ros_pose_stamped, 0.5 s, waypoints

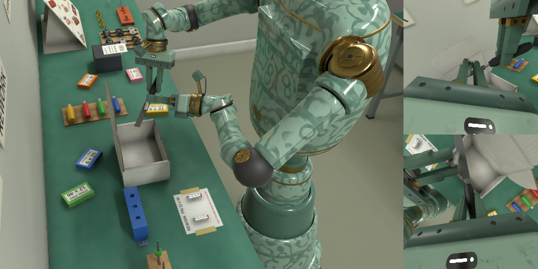R 428 -163 246, 14 23 -96, 86 -52 0, 18. L 449 -90 261, 86 -51 -4, -45 -70 -56, 13. Base. Camera 616 898 984, -24 -72 -65, -96 29 3
right_pose: {position: {x: 0.4280, y: -0.1628, z: 0.2460}, orientation: {x: -0.863, y: -0.487, z: -0.117, w: 0.066}}
right_gripper: {position: 0.0184}
left_pose: {position: {x: 0.4489, y: -0.0898, z: 0.2612}, orientation: {x: -0.610, y: 0.386, z: -0.692, w: 0.018}}
left_gripper: {position: 0.0131}
base: {forward: 0.0000, left: 0.0000, turn_left: 0.000}

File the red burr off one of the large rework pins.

right_pose: {position: {x: 0.4337, y: -0.1522, z: 0.2444}, orientation: {x: -0.863, y: -0.486, z: -0.121, w: 0.069}}
right_gripper: {position: 0.0000}
left_pose: {position: {x: 0.4541, y: -0.0828, z: 0.2624}, orientation: {x: -0.663, y: 0.288, z: -0.684, w: -0.094}}
left_gripper: {position: 0.0000}
base: {forward: 0.0000, left: -0.0001, turn_left: 0.000}
